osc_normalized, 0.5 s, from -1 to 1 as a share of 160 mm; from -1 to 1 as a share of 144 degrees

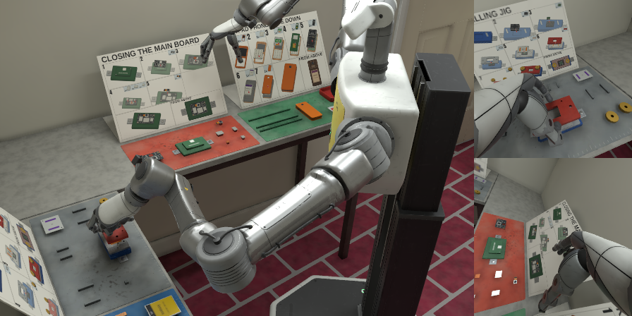R 482 -474 241, 0 0 -100, 100 0 0, 104, tips 9 -10 133, 25 112 135, 7 113 135, -11 113 131. L 705 201 66, 18 -33 -93, -81 -58 5, 30, tips 14 -18 124, 18 -80 124, 7 -49 68, -11 -46 60. Base. Camera 277 1295 1096, 7 -81 -58, -100 -9 1

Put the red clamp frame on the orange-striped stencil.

[0.001, -0.003, -0.001, 0.000, 0.000, 0.000, -1.00, 0.000, 0.000, 0.000, 0.000, 0.000, 0.000, 0.000, 0.000, 0.000, 0.000, 0.000, 0.000, 0.001, 0.001, -0.051, 0.000, 0.000, 0.000, 0.71, 0.000, 0.000, 0.000, 0.000, 0.000, 0.000, 0.000, 0.000, 0.000, 0.000, 0.000, 0.000, 0.000, 0.000, 0.000]
